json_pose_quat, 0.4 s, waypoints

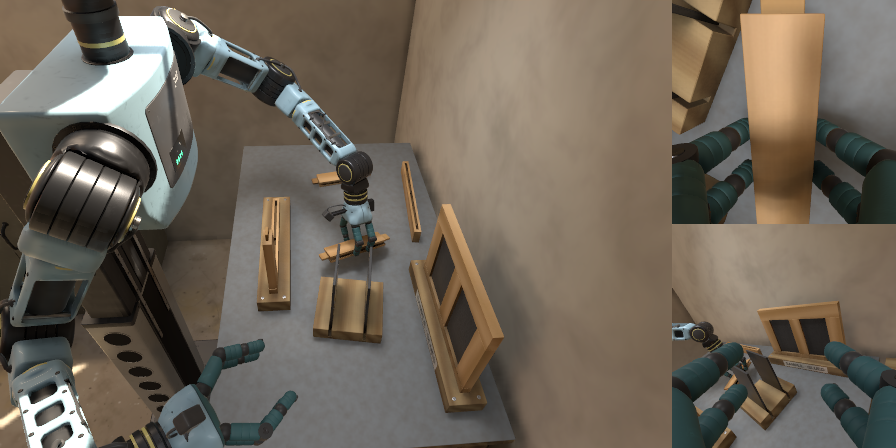R 268 -371 357, 80 58 -15, 52 -80 -30, 59, tips 19 -38 131, 19 38 131, -19 38 131, -19 -38 131. L 463 113 63, 7 -24 -97, -33 91 -25, 37, tips 19 26 130, 19 -27 131, -19 -27 131, -19 26 131. Base. Camera 324 -608 880, 8 70 -71, 100 -8 3
{"right": {"position": [0.268, -0.371, 0.357], "rotation": [0.296, -0.748, -0.120, -0.582], "gripper": 0.059, "thumb": [0.019, -0.038, 0.131], "index": [0.019, 0.038, 0.131], "middle": [-0.019, 0.038, 0.131], "ring": [-0.019, -0.038, 0.131]}, "left": {"position": [0.463, 0.113, 0.063], "rotation": [0.014, -0.170, 0.977, -0.127], "gripper": 0.037, "thumb": [0.019, 0.026, 0.130], "index": [0.019, -0.027, 0.131], "middle": [-0.019, -0.027, 0.131], "ring": [-0.019, 0.026, 0.131]}, "base": [0.000, 0.000, 0.000]}

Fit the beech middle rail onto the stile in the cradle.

{"right": {"rotation": [0.295, -0.748, -0.120, -0.583]}, "left": {"position": [0.425, 0.116, 0.077], "rotation": [0.016, -0.344, 0.885, -0.313], "gripper": 0.021, "thumb": [0.019, 0.006, 0.124], "index": [0.019, 0.003, 0.119], "middle": [-0.019, 0.003, 0.118], "ring": [-0.019, -0.003, 0.119]}}
